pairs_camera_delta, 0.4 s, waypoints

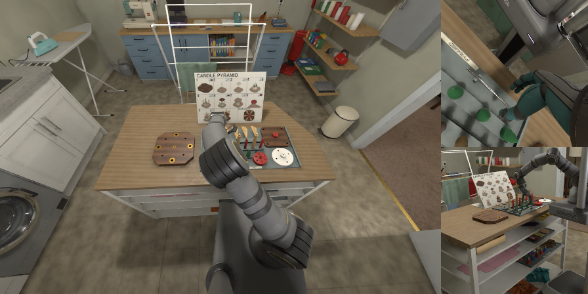R 4 56 733, -1 36 93, 5 93 -36, 46, tips 13 9 105, 20 66 106, 5 68 105. Base. Camera 709, 0 -58 -81

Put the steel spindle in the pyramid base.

position x=+0 y=+15 z=+20 rotation rx=+0.3 ry=-0.1 rz=+0.1 grip=-26 thumb thumb_x=+0 thumb_y=+14 thumb_z=+0 index index_x=+0 index_y=-12 index_z=+0 middle middle_x=+0 middle_y=-12 middle_z=+0
